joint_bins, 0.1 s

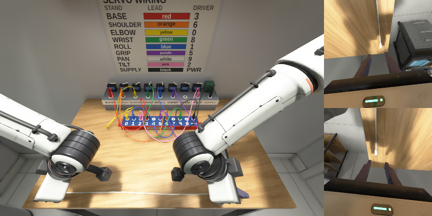R joints 108 11 -126 129 99 -92 23, 269 -226 871, 0 -66 -75, 100 -6 6, 50. L joints 113 32 -137 139 85 -93 13, 272 326 871, 1 65 -76, -100 -3 -4, 50. Torso joints 335. Base. Head 0 46. Camera 151 0 1305, 70 0 -72, 0 -100 0

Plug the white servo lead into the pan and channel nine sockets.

124 126 125 127 126 128 127 100 122 124 125 126 126 127 131 99 128 128 128 128 128 128
